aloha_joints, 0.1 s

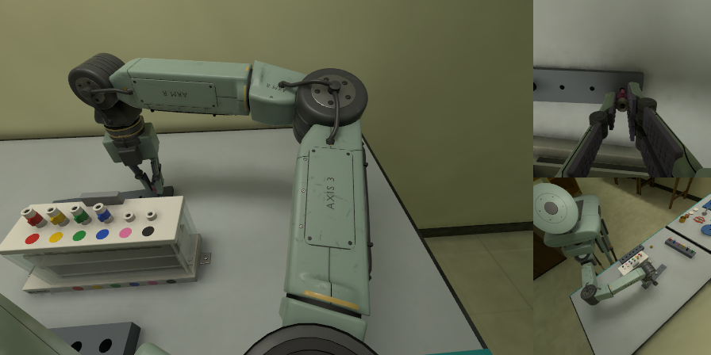R joints -10 109 -86 99 -71 91 71, 461 445 59, 0 0 -100, 62 -78 0, 13. Torso joints 611. Base. Head 26 46. Camera 228 35 482, 62 30 -72, 44 -90 0
[-0.180, 1.900, -1.501, 1.728, -1.232, 1.584, 1.248, 0.11, 0.611, 0.000, 0.000, 0.000, 0.453, 0.803]

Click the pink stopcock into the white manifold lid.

[-0.170, 1.916, -1.448, 1.732, -1.208, 1.629, 1.091, 0.06, 0.611, 0.000, 0.000, 0.000, 0.454, 0.803]
